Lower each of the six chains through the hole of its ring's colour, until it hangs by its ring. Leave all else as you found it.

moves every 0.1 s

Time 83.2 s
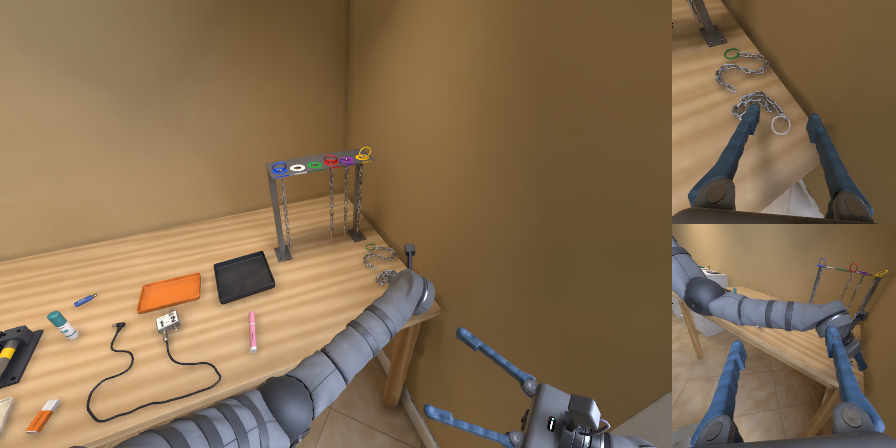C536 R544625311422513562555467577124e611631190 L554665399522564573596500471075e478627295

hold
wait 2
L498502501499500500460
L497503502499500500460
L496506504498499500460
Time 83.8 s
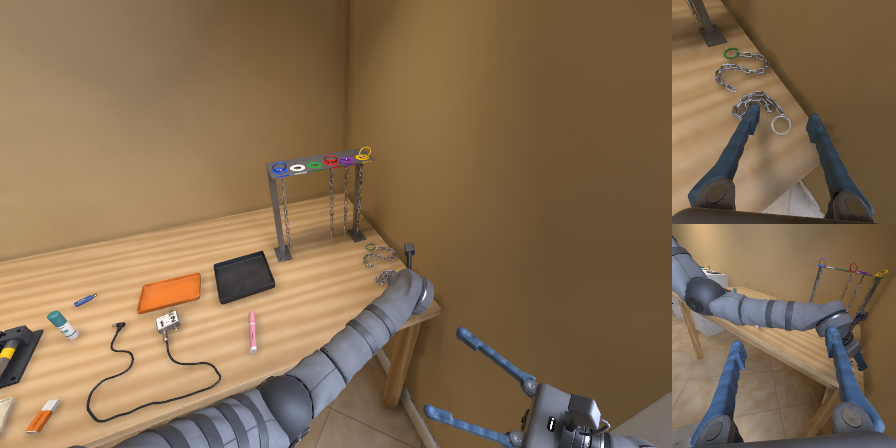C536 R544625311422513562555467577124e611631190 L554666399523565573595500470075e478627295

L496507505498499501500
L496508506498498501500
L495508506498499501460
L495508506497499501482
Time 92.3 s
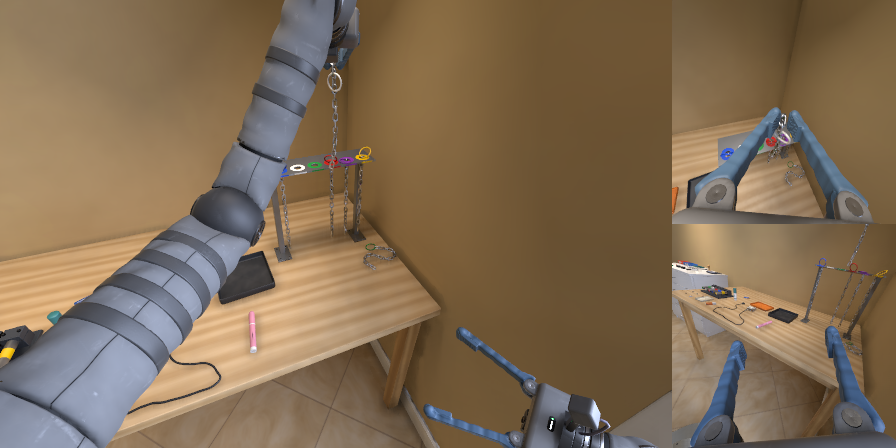C536 R544625311422513562555467577124e611631190 L496521428505542591600500495012e460562333

L454465521e496475500
L458482519e493488501
L463497516e490499502
L467505515e492506502
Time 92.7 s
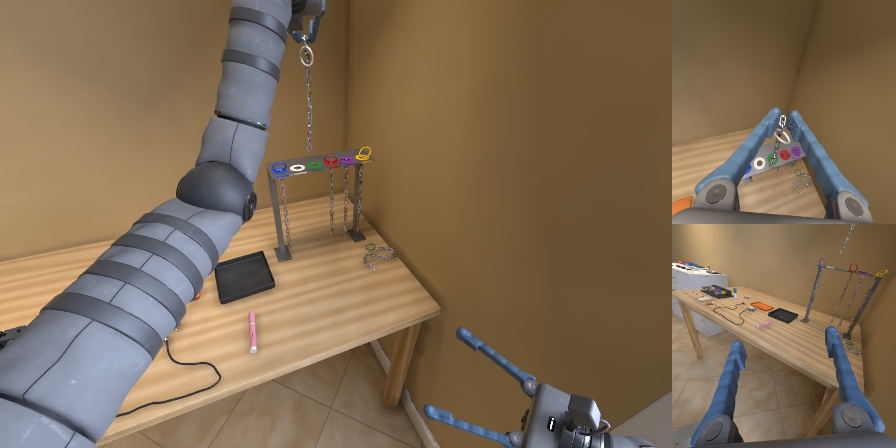C536 R544625311422512562555467577124e611631190 L481512434504541591600500495012e458554334

L474511512e498511501
L480514510e499513501
L486513507e499513501
L490510504
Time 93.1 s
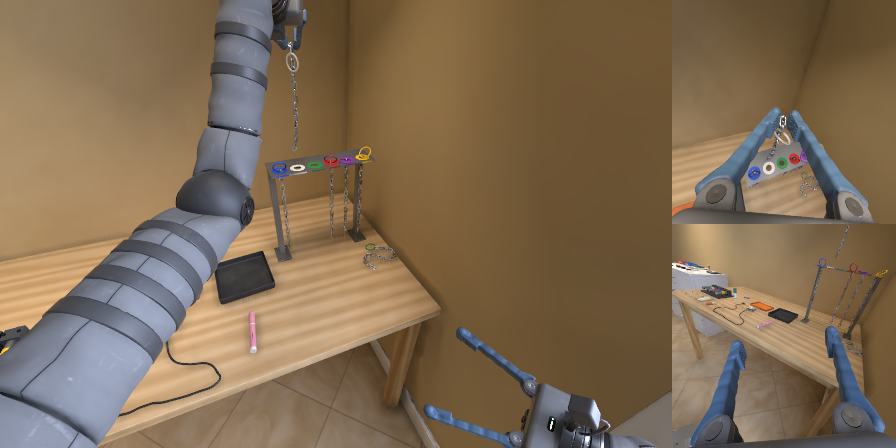C536 R544625311422513562555467577124e611631190 L473516438504541591600500495012e457558334

L494506502
hold
hold
hold
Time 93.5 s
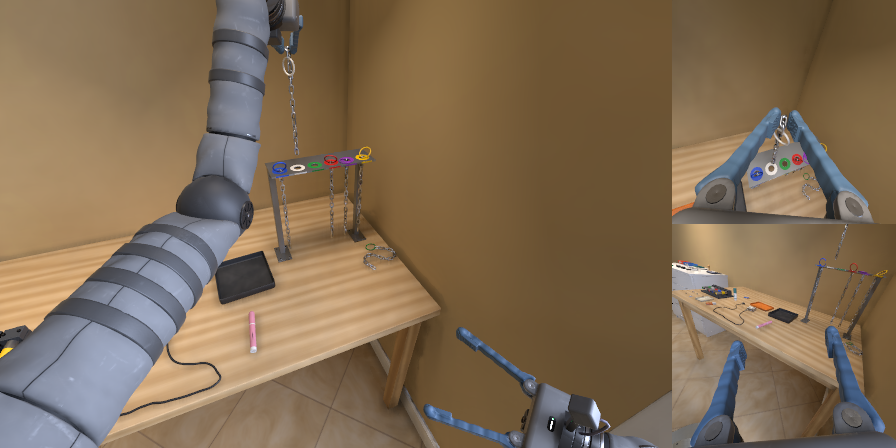C536 R544625311422513562555467577124e611631190 L472517439504541591600500495012e456560334

hold
hold
hold
hold
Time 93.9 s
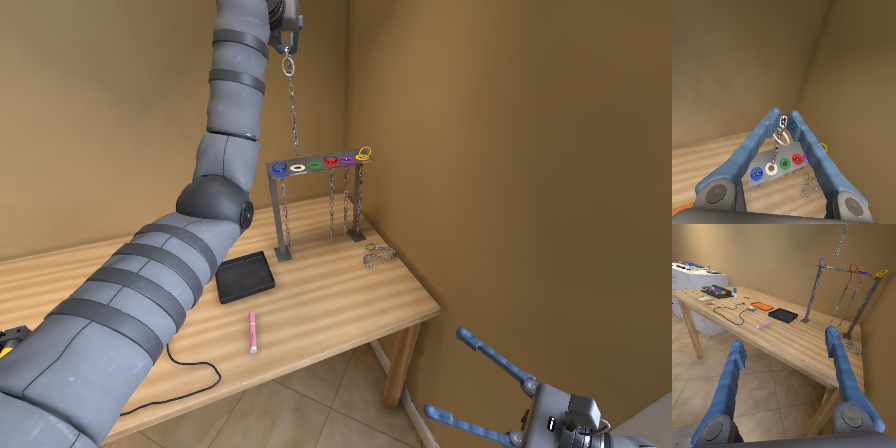C536 R544625311422513562555467577124e611631190 L472517439504541591600500495012e456560334

hold
hold
hold
hold
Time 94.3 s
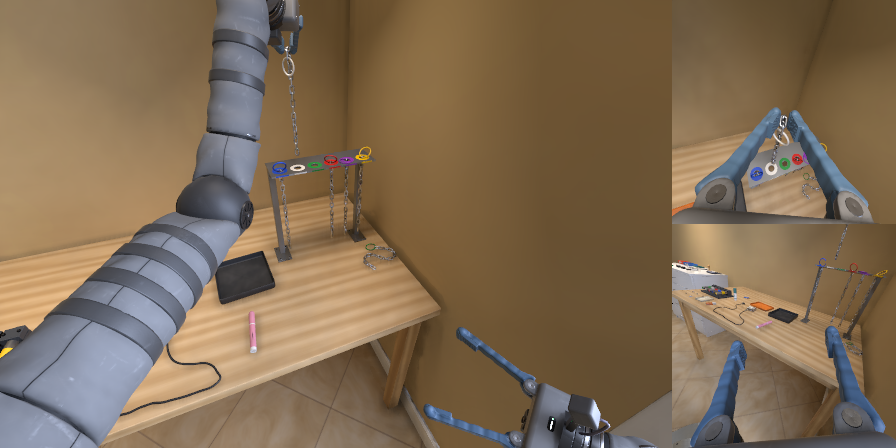C536 R544625311422513562555467577124e611631190 L472517439504541591600500495012e456560334

hold
hold
hold
hold
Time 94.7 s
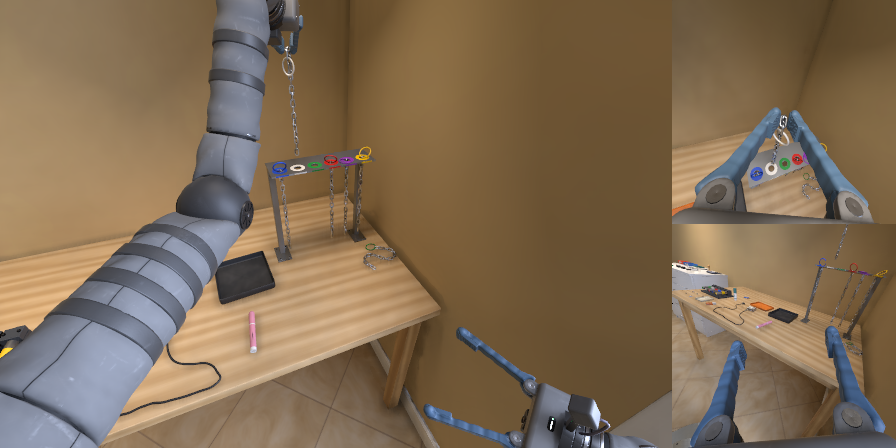C536 R544625311422513562555467577124e611631190 L472517439504541591600500495012e456560334

hold
hold
hold
hold
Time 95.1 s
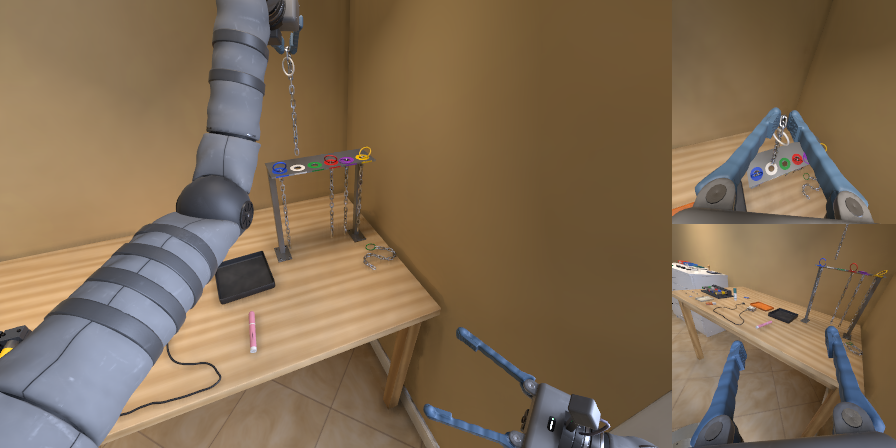C536 R544625311422513562555467577124e611631190 L472517439504541591600500495012e456560334

hold
hold
hold
hold
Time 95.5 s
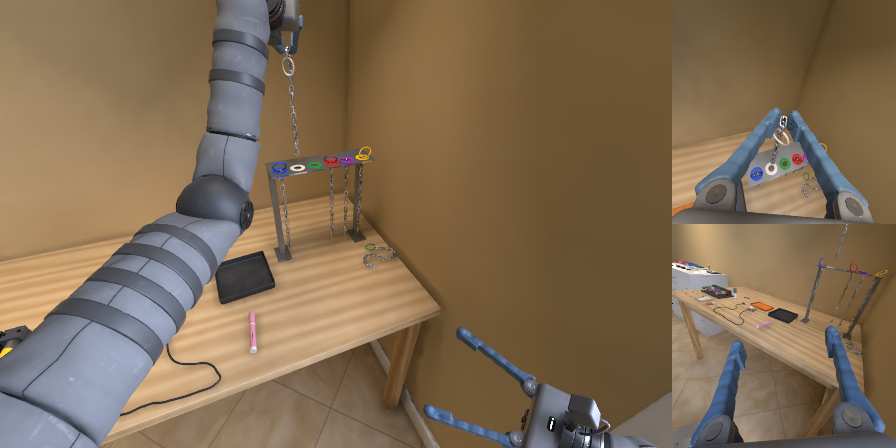C536 R544625311422513562555467577124e611631190 L472517439504541591600500495012e456560334

hold
hold
hold
hold
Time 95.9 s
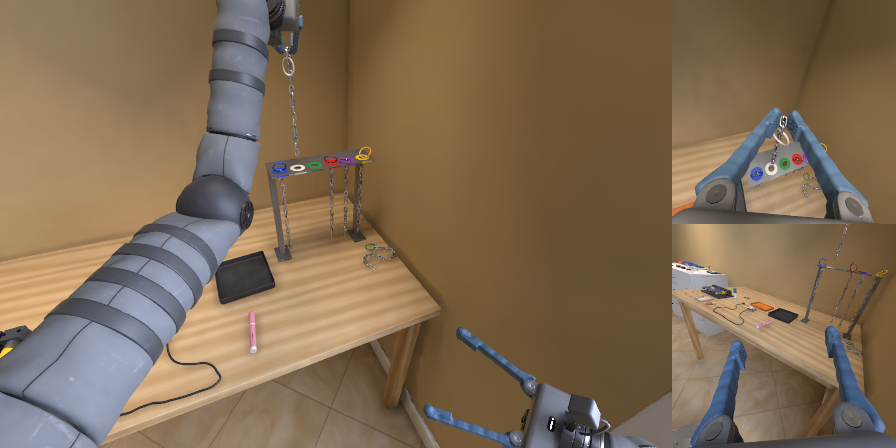C536 R544625311422513562555467577124e611631190 L472517439504541591600500495012e456560334

hold
L500502499
L500504498
L500507498
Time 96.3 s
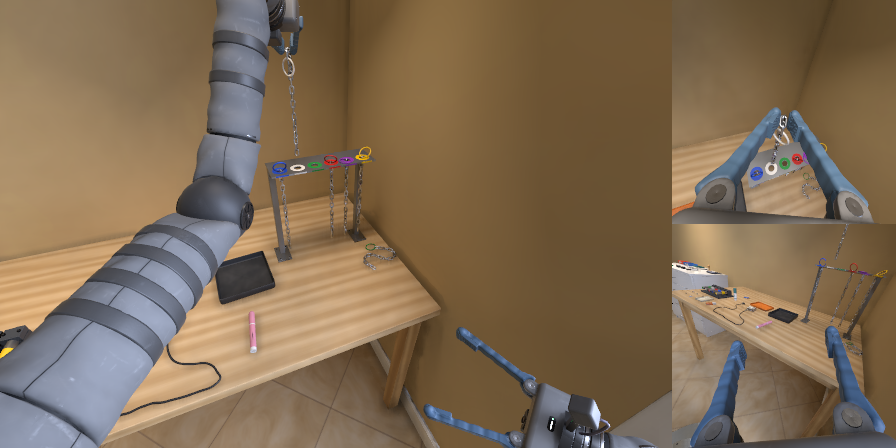C536 R544625311422513562555467577124e611631190 L472518438504541591600500495012e456560334

L499511498
L499514498
L499517499
L500519500
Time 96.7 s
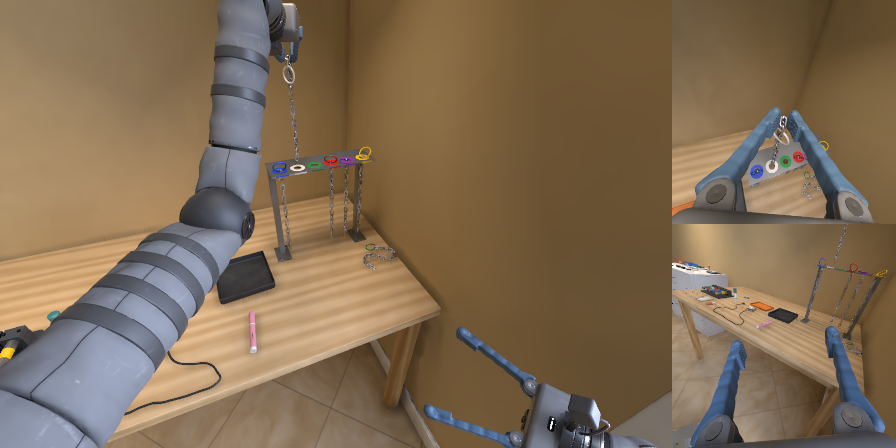C536 R544625311422513562555467577124e611631190 L471521438504541591600500495012e456565334

L500523500499500500500
L501528500497500500500
L500539500494500500500
L500549500491500501500e494521498
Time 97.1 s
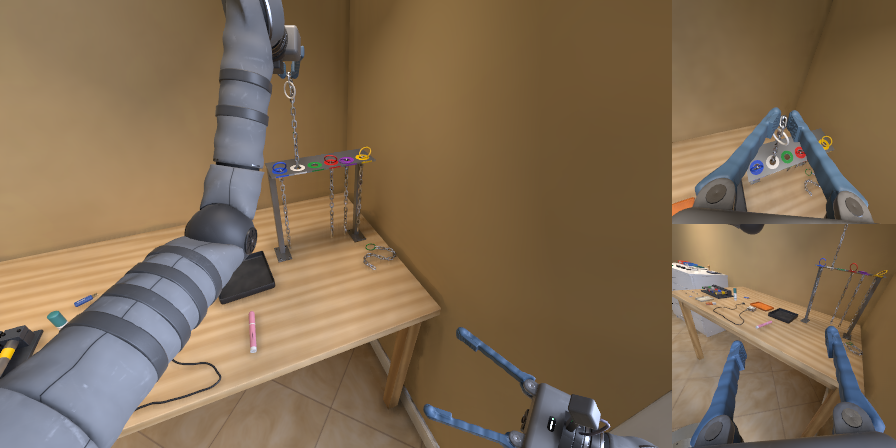C536 R544625311422513562555467577124e611631190 L472531438504543590600500495012e456572333

L500559499488500501500e493522498
L500564499486500501500e493522497
L499566498485500500500e495522496
L499565499486500500500e495522496
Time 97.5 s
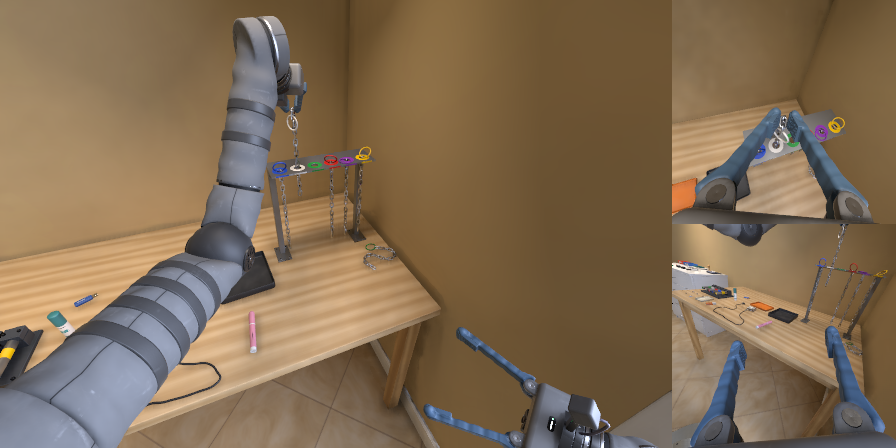C536 R544625311422512562555467577124e611631190 L471552437504556583600500495012e454580332

L497563499489500500500
L496560501493500500500
L497553504496500500500
L499545508
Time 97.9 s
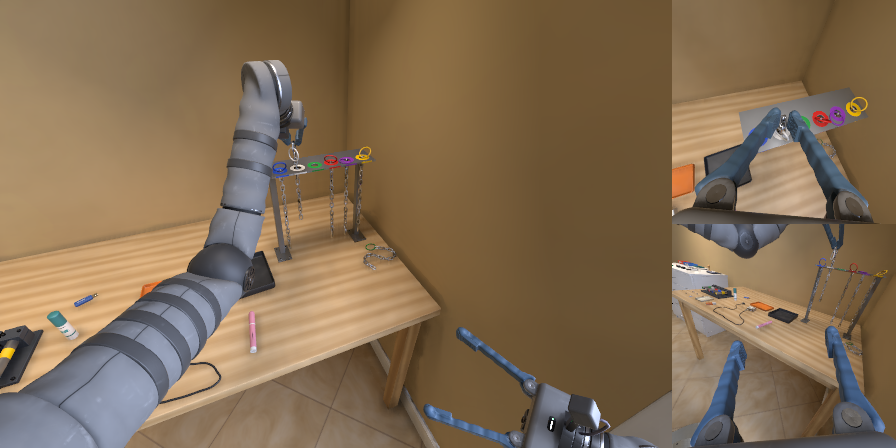C536 R544625311422513562555467577124e611631190 L470573438504564577600500495012e453589330

L502535509
L504527508
L504519505
L503513502
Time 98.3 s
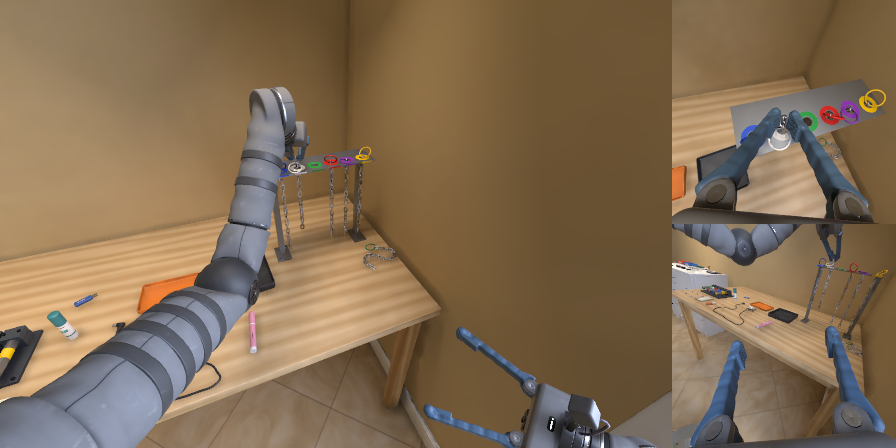C536 R544625311422513562555467577124e611631190 L471583440504565576600500496012e455594328

hold
hold
hold
hold
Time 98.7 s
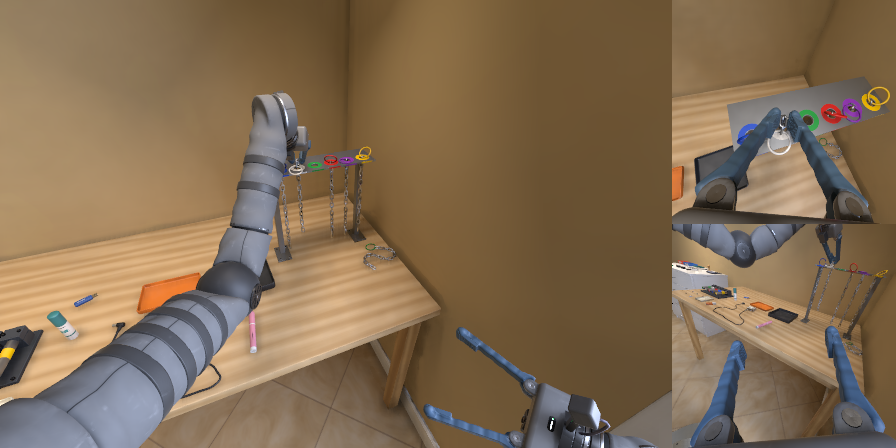C536 R544625311422513562555467577124e611631190 L472585441504565576600500496012e455595327

hold
hold
L500500500500500500530
hold
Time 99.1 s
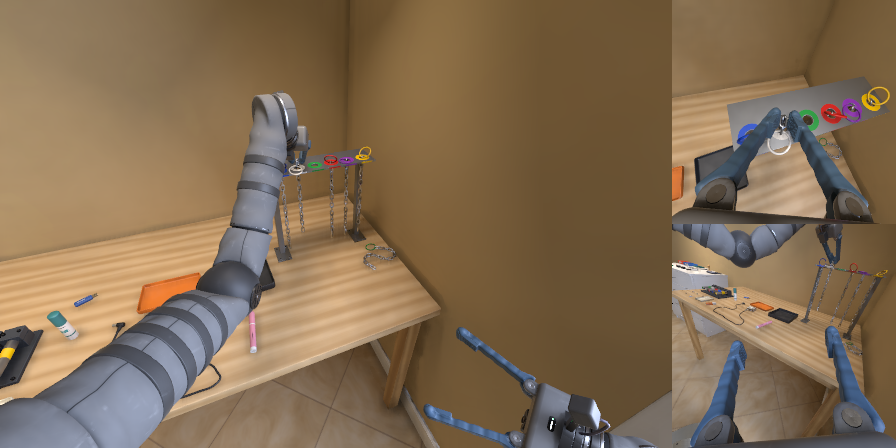C536 R544625311422513562555467577124e611631190 L472585441504565576600500496012e455595327

hold
hold
hold
hold
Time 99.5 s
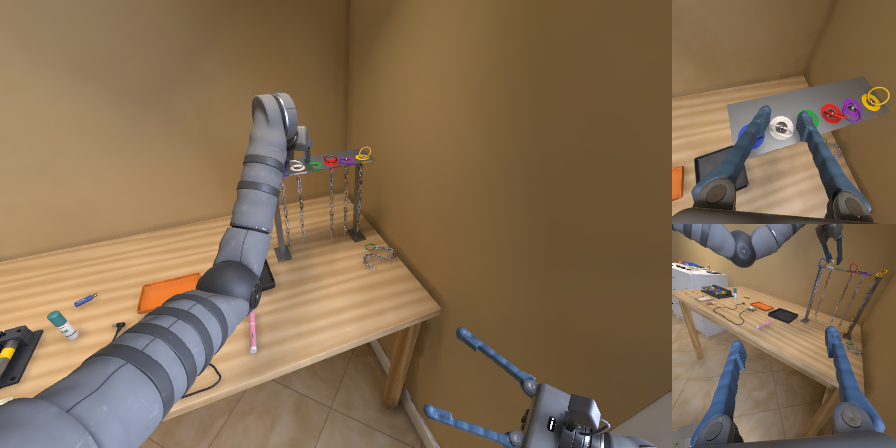C536 R544625311422513562555467577124e611631190 L472585441504565576600500496042e455595327

hold
hold
hold
hold
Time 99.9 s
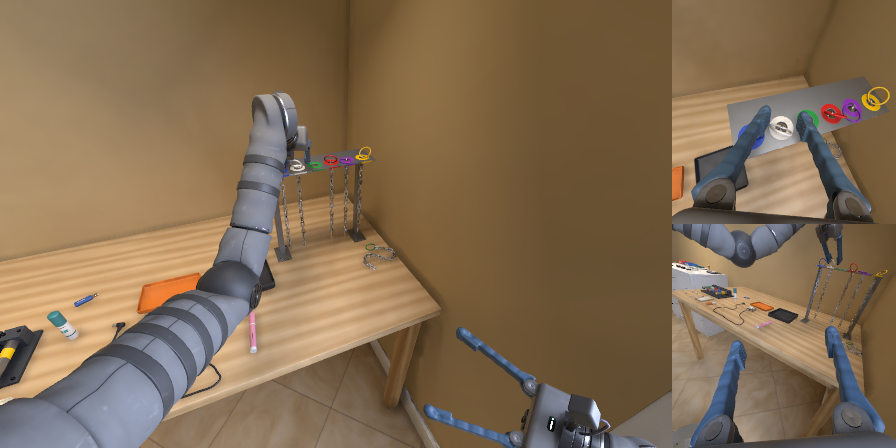C536 R544625311422513562555467577124e611631190 L472585441504565576600500496042e455595327

L500497498
L501494494500500500533
L501490483e493507498
L503490472e490513496
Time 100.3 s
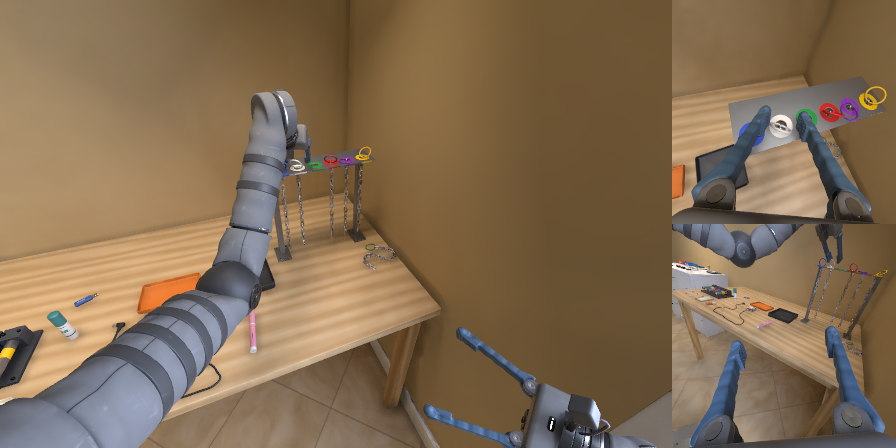C536 R544625311422513562555467577124e611631190 L472584439504564576600500496042e455596327

L507495460501501500500e488523491
L512505455
L521522460501502500500
L529539469501502500500
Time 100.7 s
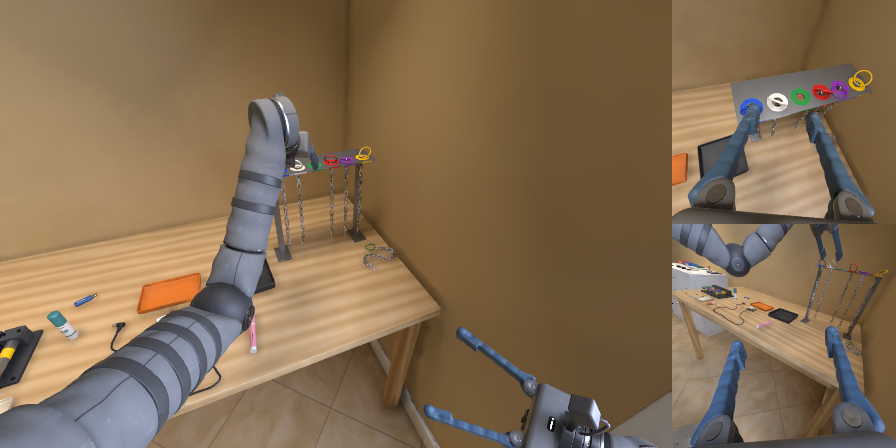C536 R544625311422512561555467577124e611631190 L475584425504563578600500495075e452605323

L537556483501503500500
L542565492502503500500e524541465
L545570499503504500500e525537464
L547571500503504499500e524533463
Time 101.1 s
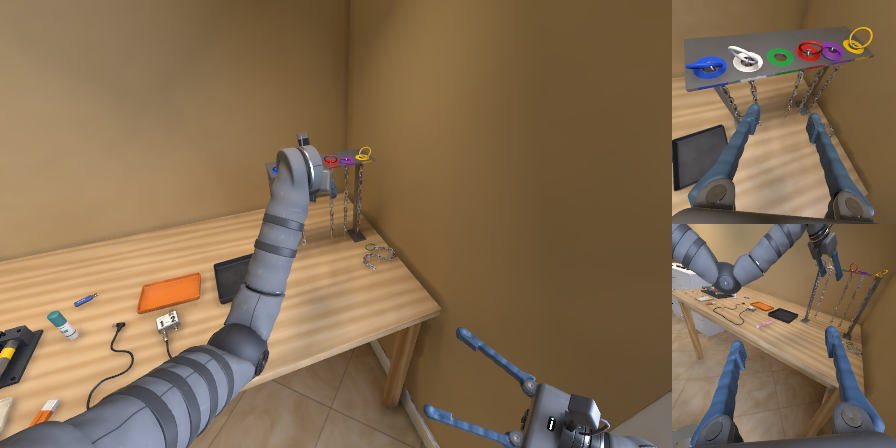C536 R544625311422513562555467577124e611631190 L487601421507562578600500492075e459619312

L547571501504504499500e524529464
L547571501504503499500e523524466
L546572501504503500500
L546571501504504500500
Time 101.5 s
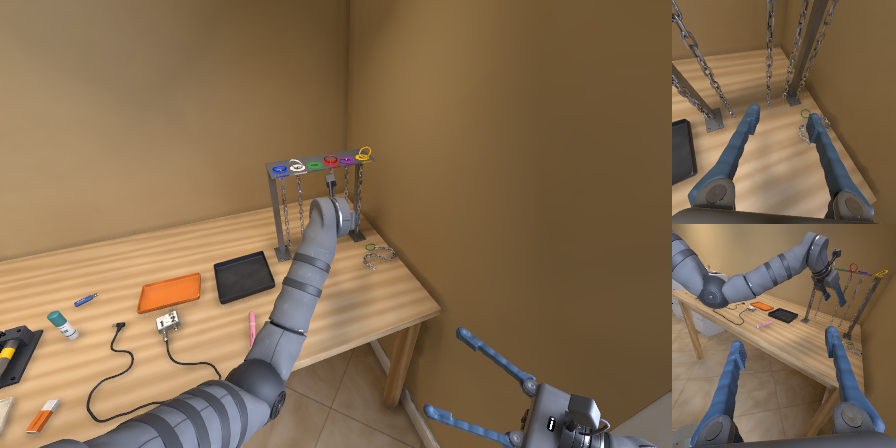C536 R544625311422513562555467577124e611631190 L504628421510558581599500487075e467628301

L546571500504504499500
L546570500504504499500
L543565500503504499500
L538558500503504499500e506497500
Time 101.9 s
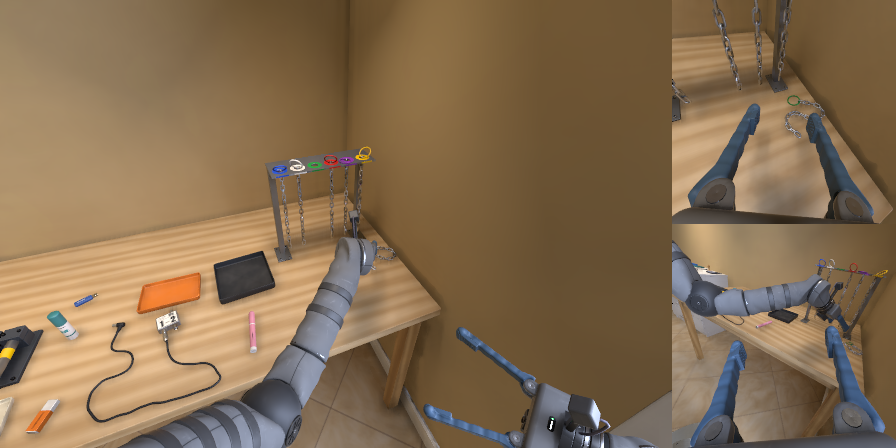C536 R544625311422513562555467577124e611631190 L520652422514555582599500483075e474630294

L528543500e501496505
L518530501502502500500
L509516501
hold
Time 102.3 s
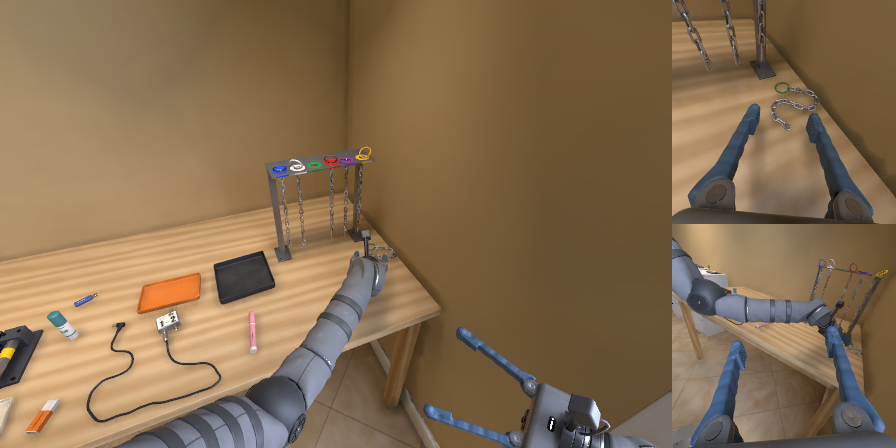C536 R544625311422513562555467577124e611631190 L528664422516553583598500480075e475628295

hold
hold
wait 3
L499499501
hold
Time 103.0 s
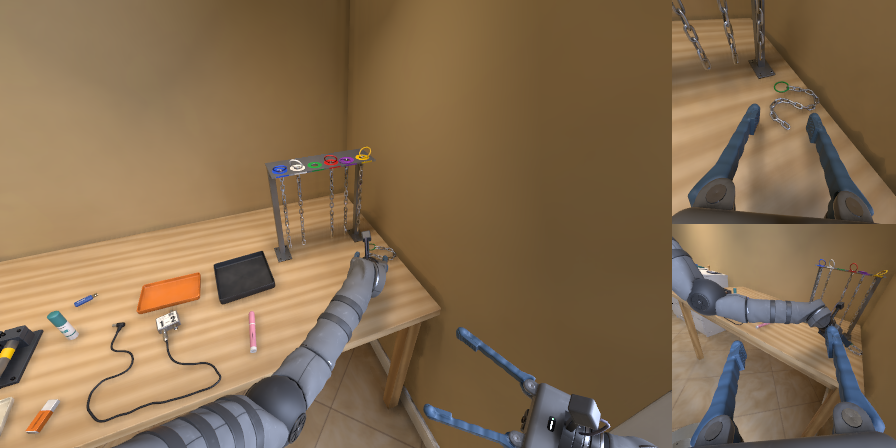C536 R544625311422513562555467577124e611631190 L528665422517553583598500480075e475628295

hold
hold
L501504503499498500475
L502509507499497500500
L504516512498495500500
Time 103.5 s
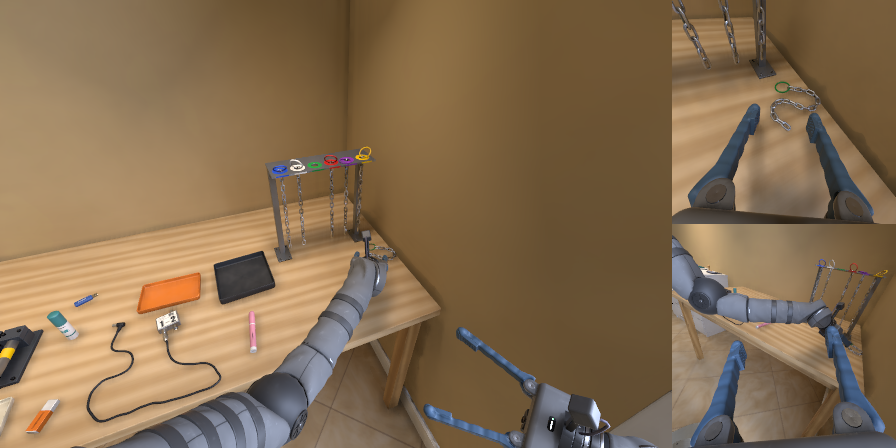C536 R544625311422513562555467577124e611631190 L528665422516554583598500481075e476627297

L505521513498495500500
L505522511498496500500
L503522506498497500500
L501519502
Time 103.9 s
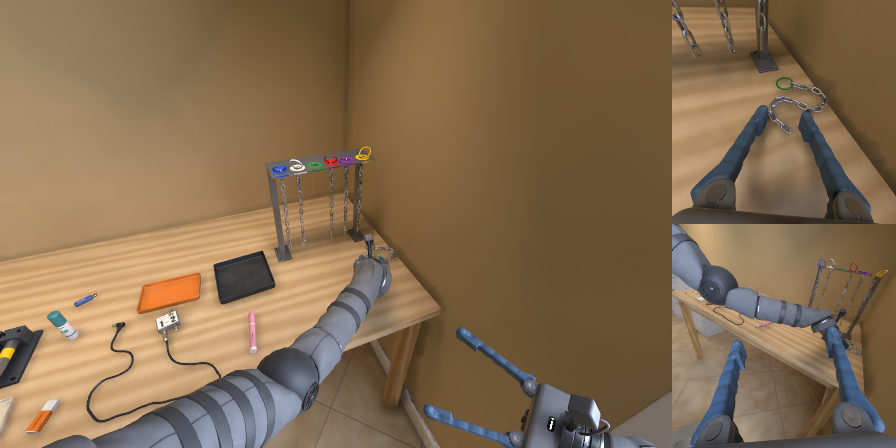C536 R544625311422513562555467577124e611631190 L529673427511555582599500487050e480618303

L501514501
L500509500
hold
hold
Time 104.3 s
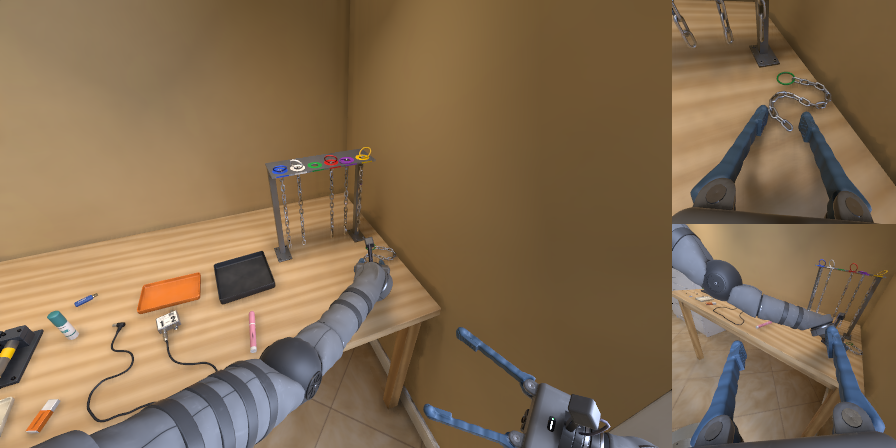C536 R544625311422512562555467577124e611631190 L530676427511556582599500487050e481616305

L500503500499500500490
L500503500499500500490
L500503500500500500490
hold
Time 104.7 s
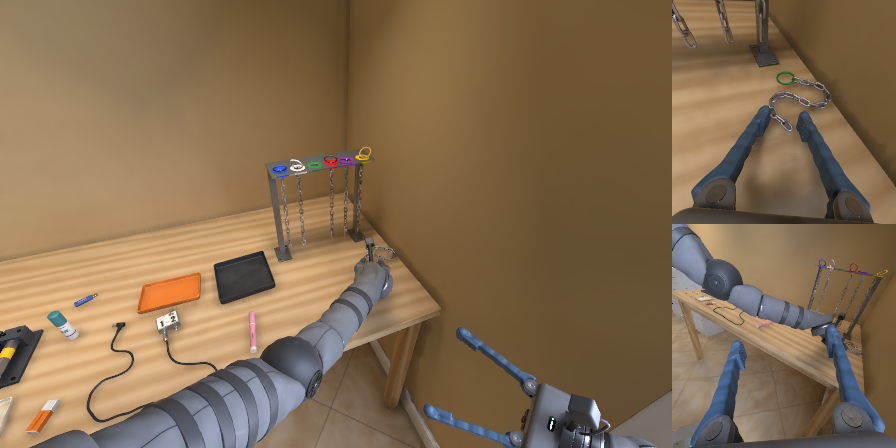C536 R544625311422512562555467577124e611631190 L530676427510556582599500488040e481615305

L499504500500501500460
L499503500499501500461
hold
hold
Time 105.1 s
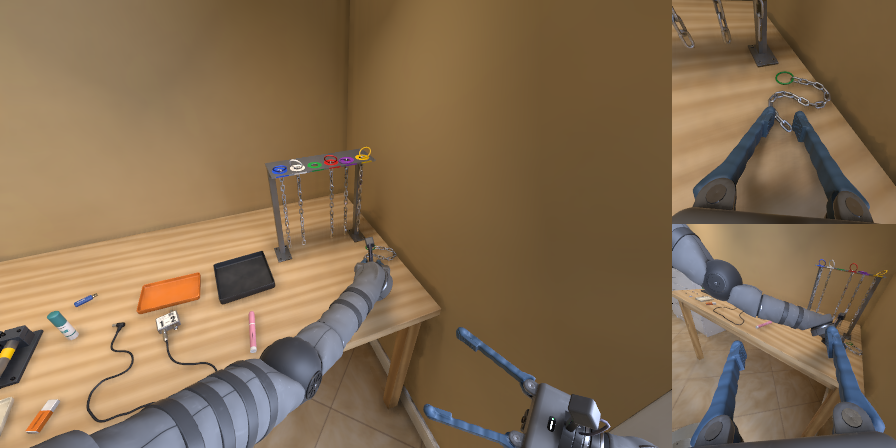C536 R544625311422512562555467577124e611631190 L530676427511556582599500487015e481616305

hold
hold
hold
hold
L497500497500499500500
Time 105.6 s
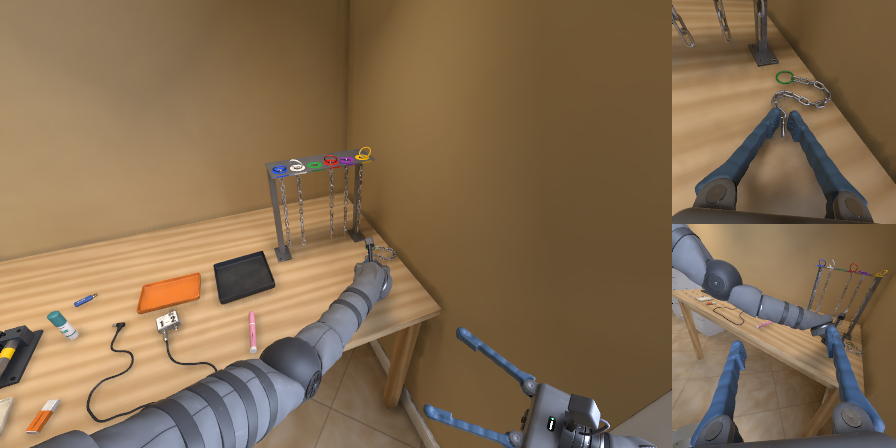C536 R544625311422512562555467577124e611631190 L530676427511556582599500487011e481616305

L494497492
L489494484e486532476
L485492475e478540470
L481493466499500500500e473544464
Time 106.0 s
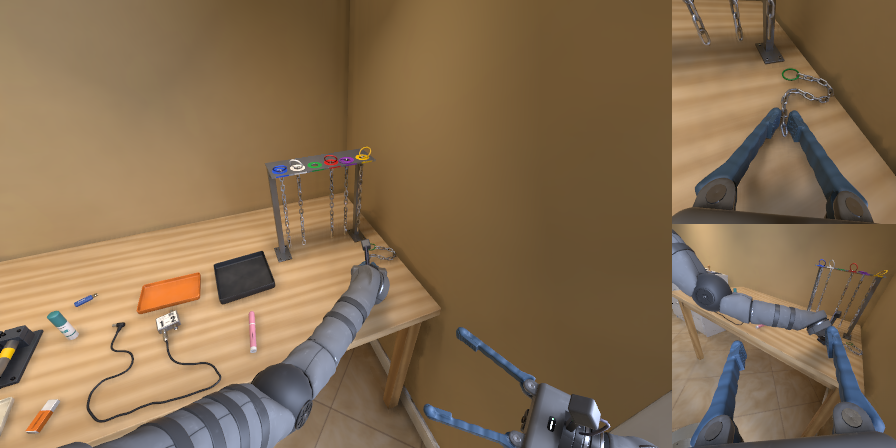C536 R544625311422512561555467577124e611631190 L526674421510556582599500488011e477624299

L478497459498501500500
L475499454498501501500
L474500453498501501500
L473501452498500501500
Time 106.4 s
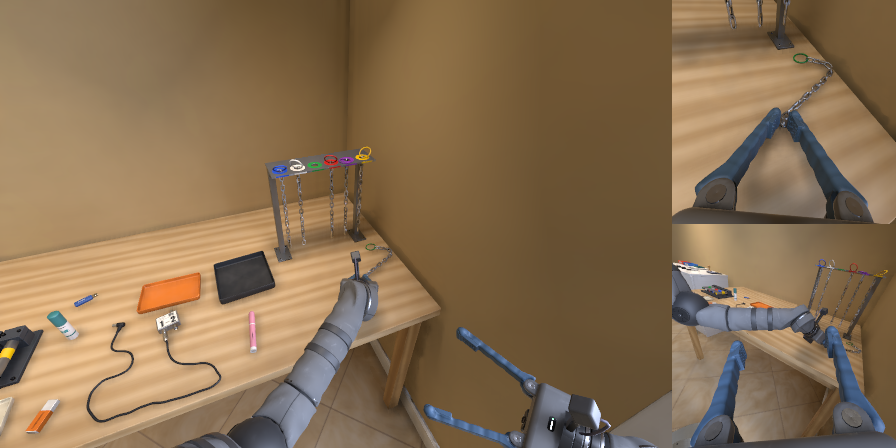C536 R544625311422512561555467577124e611631190 L518674406511559580599500486011e468638284

L473501453498500500500
L472501453497500501500
L472501453
L472501453497500501500
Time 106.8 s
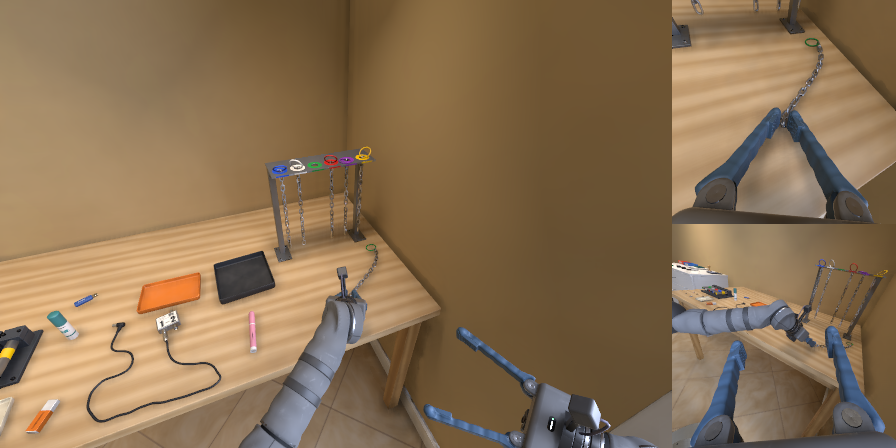C536 R544625311422512561555467577124e611631190 L508674389511561579599500486011e460647269

L472502453497500500500e471514461
L472501454497500500500
L473501455
L478501461498500501500
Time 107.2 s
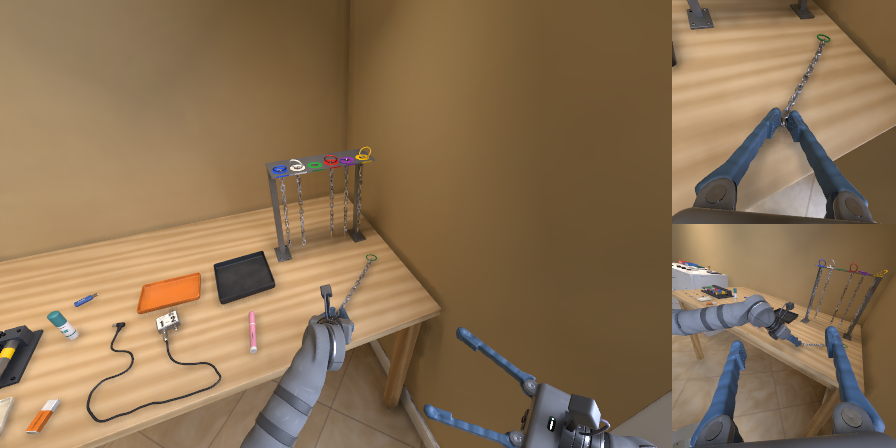C536 R544625311422512561555467577124e611631190 L499675374511563577599499486011e450651256

L482501470498500501529
L489500482
hold
hold
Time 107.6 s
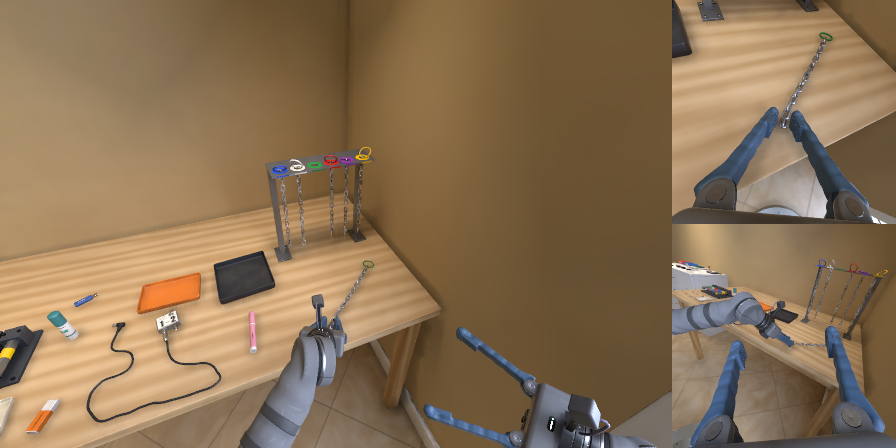C536 R544625311422512562555467577124e611631190 L496675367511564576599500486030e446652249

hold
hold
hold
L500494501
L502488503500500500534
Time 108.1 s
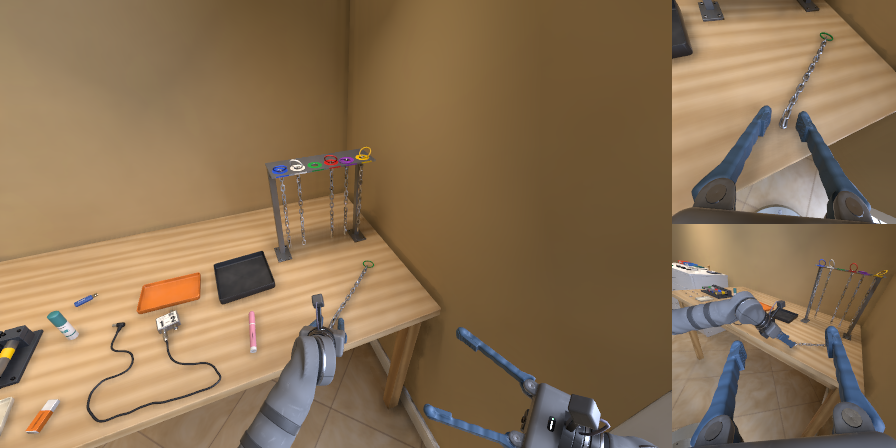C536 R544625311422513562555467577124e611631190 L495674367511565576599500486041e446652249

L507483513500501500500
L514483526
L521487541500501500500
L526491551500501500500
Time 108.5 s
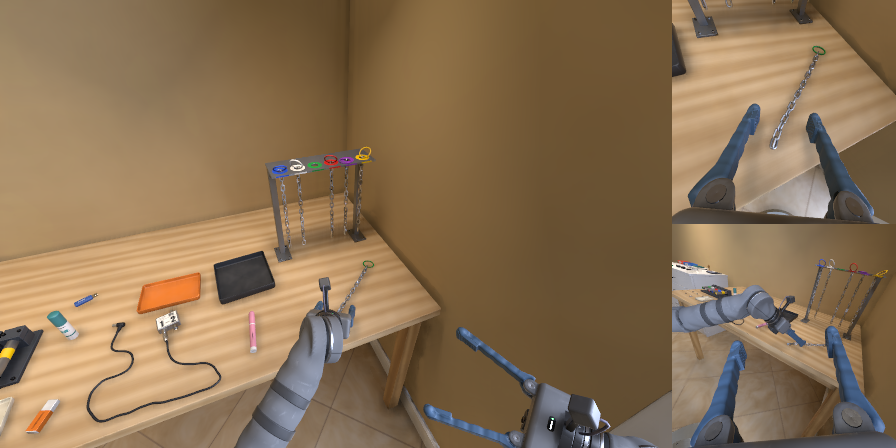C536 R544625311422513562555467577124e611631190 L499669375512564576599500485075e449651258

L528494555500502500500
L529494557
L530494557500502500500
L530495558500502500500
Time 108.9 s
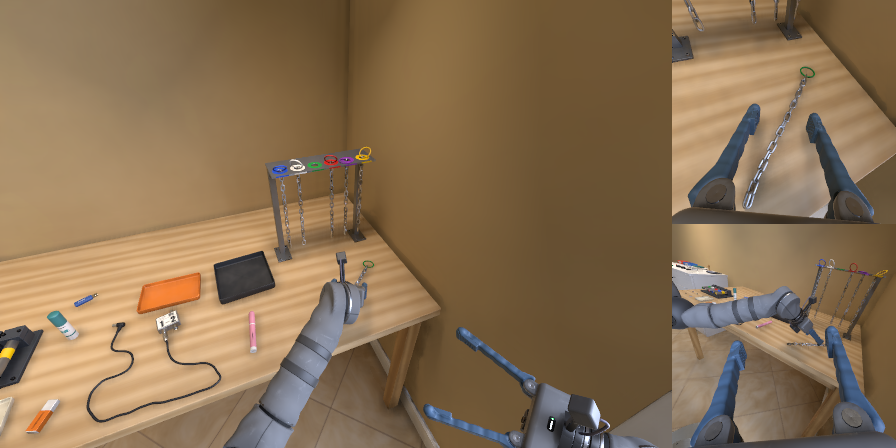C536 R544625311422513562555467577124e611631190 L510667396513565575599500483075e459645276

L530495558
L529495556501502499500
L525495547501502499500
L519497536
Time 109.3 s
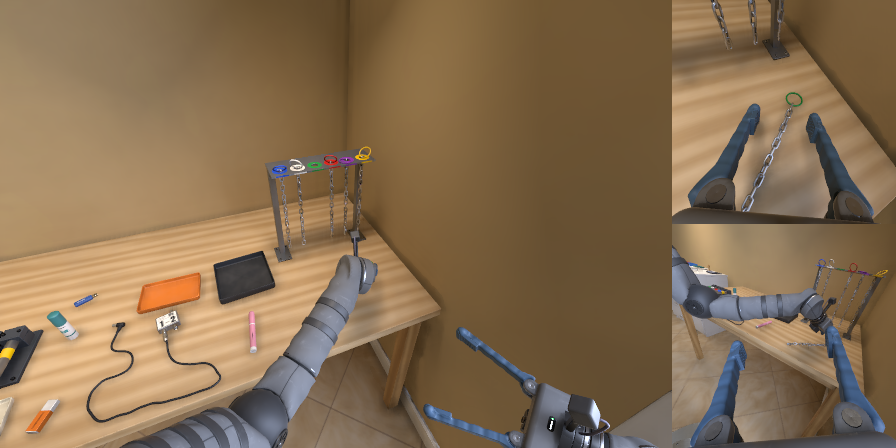C536 R544625311422513562555467577124e611631190 L519666413514565575598500481075e468633292

L511498521
L506499510500501500500
hold
hold
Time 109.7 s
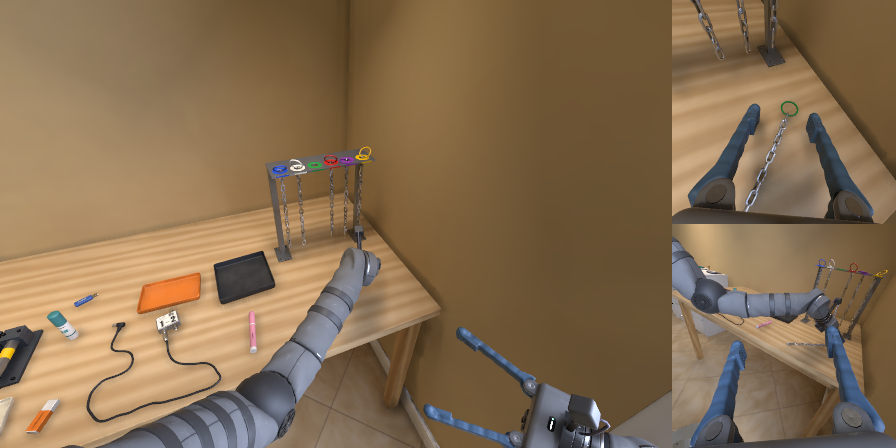C536 R544625311422513562555467577124e611631190 L522665418515564575598500480075e471629297

hold
hold
hold
L500501500
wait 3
L501504502500500500466
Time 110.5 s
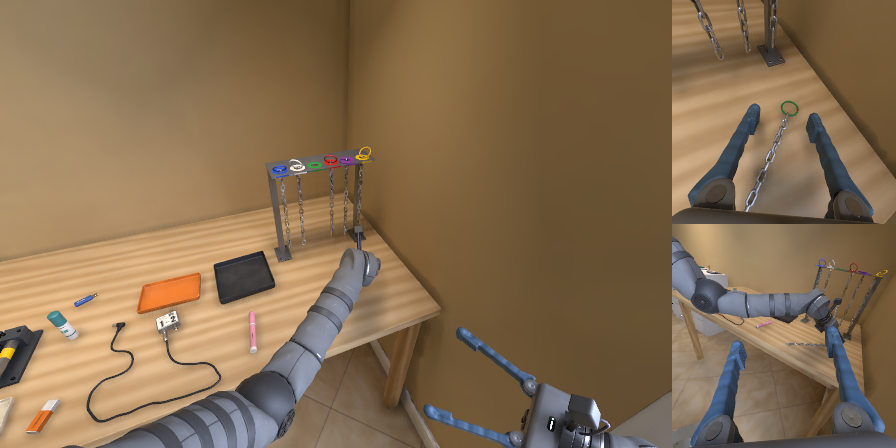C536 R544625311422513562555467577124e611631190 L522665418515564575598500480075e470629297

L502509505
L504515508500501500500
L505519510
L504522508
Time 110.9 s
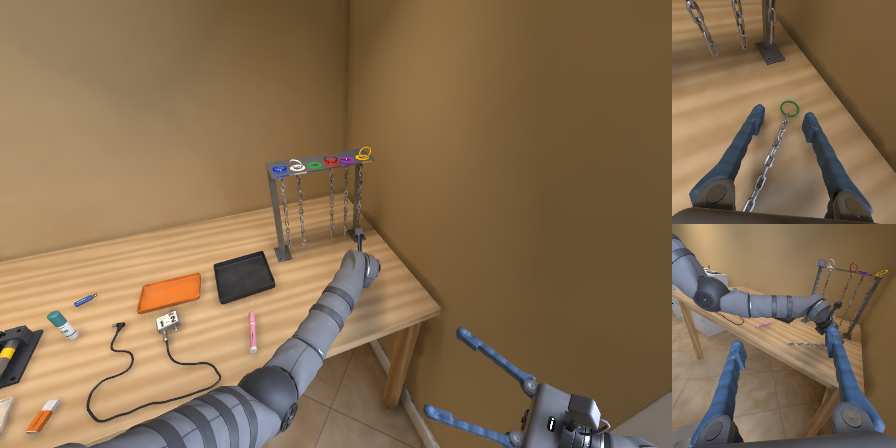C536 R544625311422513562555467577124e611631190 L523670421515565575598500480048e472627299

L503521505500501500500
L501519502
L500514501
L500509500
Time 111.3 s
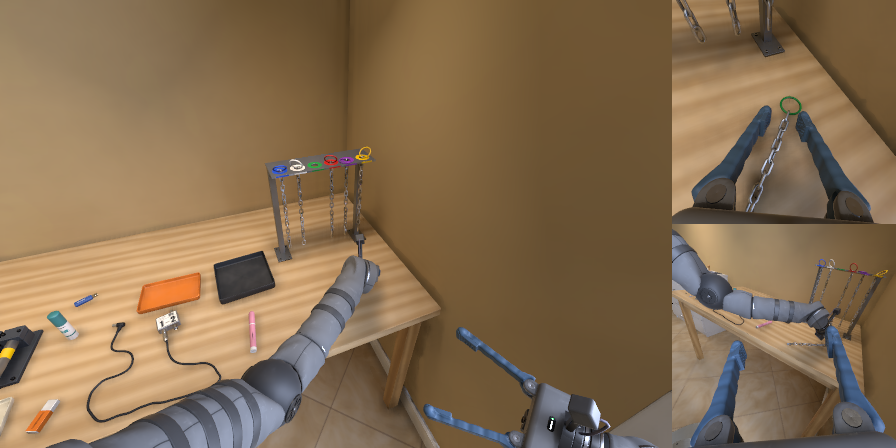C536 R544625311422513562555467577124e611631190 L524676422516565575598500479040e473625301

hold
hold
L499504500500500500460
hold
hold
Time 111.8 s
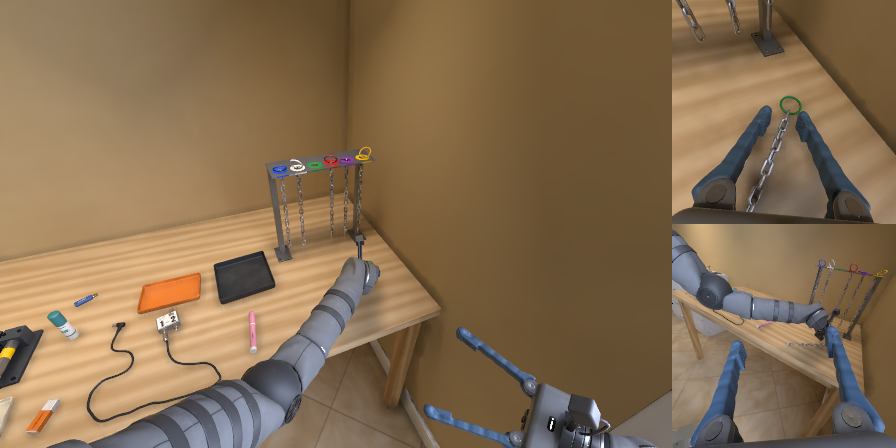C536 R544625311422512562555467577124e611631190 L524676422517564575598500478040e473625301

hold
L499504500
hold
hold
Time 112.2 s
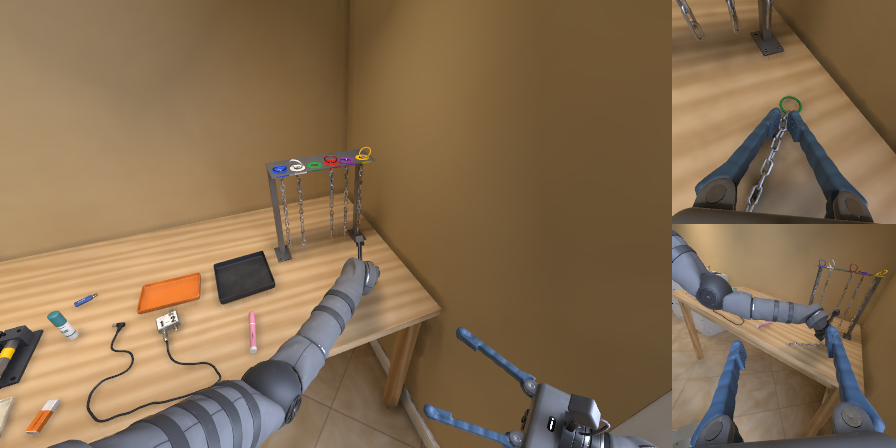C536 R544625311422512562555467577124e611631190 L524677422517564575598500478011e473625301

hold
hold
hold
hold
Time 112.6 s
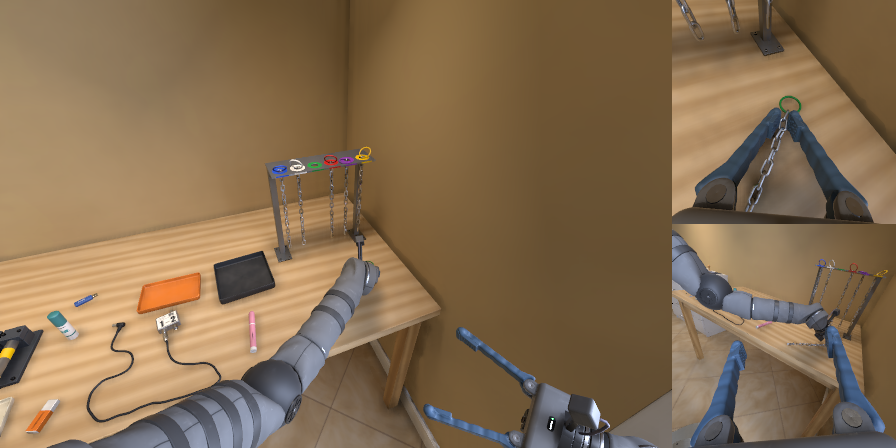C536 R544625311422512562555467577124e611631190 L524677422517564575598500478011e473625301

L498497500
L498489498
L495471493e490509495
L494453487e486513492
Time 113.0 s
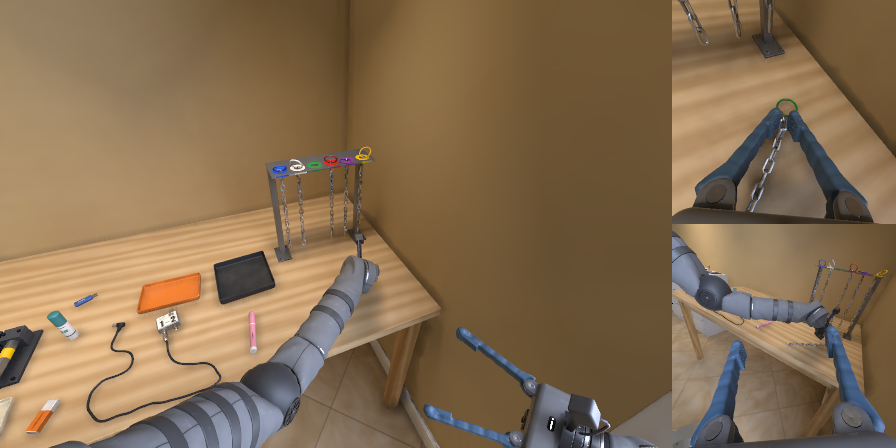C536 R544625311422512562555467577124e611631190 L523673421516564575598500479011e472626300

L490437480
L488426474
L486419471
L486417472500500500500e485502504
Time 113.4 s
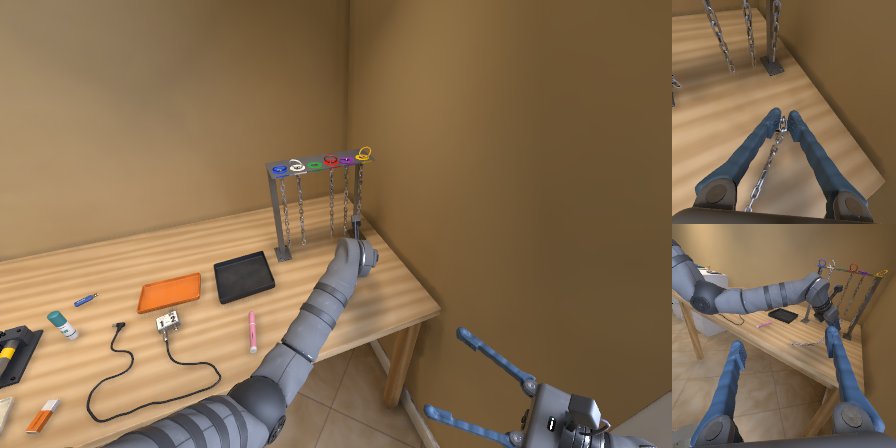C536 R544625311422512561555467577124e611631190 L519650414517564575598500478011e466631296

L488418477501499500500e488494513
L492420483503499500500e492488519
L496425491504499499500
L498430496505499499500
